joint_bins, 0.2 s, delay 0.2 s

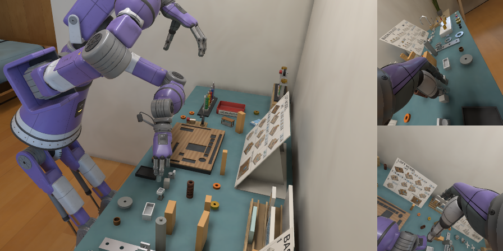R joints 140 20 -61 95 79 -115 69, 462 -26 1304, 0 0 -100, 100 0 0, 96, tips 15 -12 123, 21 106 124, 4 106 125, -13 107 122. L joints 90 20 -83 108 54 -60 20, 415 -116 885, 0 0 -100, -38 92 0, 10, tips 15 -34 124, 24 -58 126, 7 -59 125, -10 -41 58. Torso joints 432. Base. Camera 721 -963 1552, -21 86 -47, 96 27 6

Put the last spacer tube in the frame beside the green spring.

127 128 128 129 128 128 128 255 128 128 128 128 128 128 128 128 128 128 128 128 130 155 133 149 130 125 139 0 128 128 128 128 128 128 128 128 128 128 128 128 129 128 128 128
